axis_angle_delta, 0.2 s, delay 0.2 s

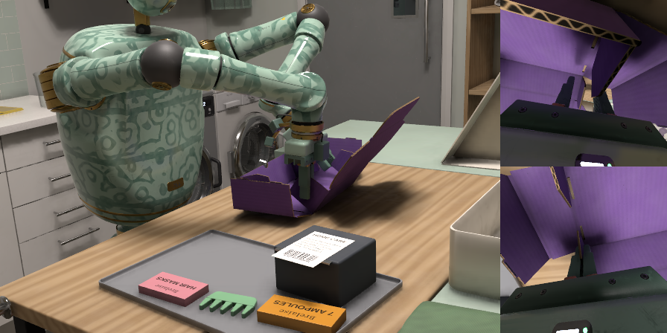R 577 -43 49, -5 -1 -100, -9 100 -1, 2. L 508 173 51, 65 7 -76, -11 99 0, 34. Base. Camera 1247 -1114 459, -58 77 -26, 80 59 -6

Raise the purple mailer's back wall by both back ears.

right position: -1.7 -0.1 -0.7; rotation: 0.11 -0.99 0.01 21.0; gripper: 0.0
left position: -2.1 -0.3 -0.6; rotation: 0.98 -0.15 -0.14 0.1
base: 0.0 0.0 0.0
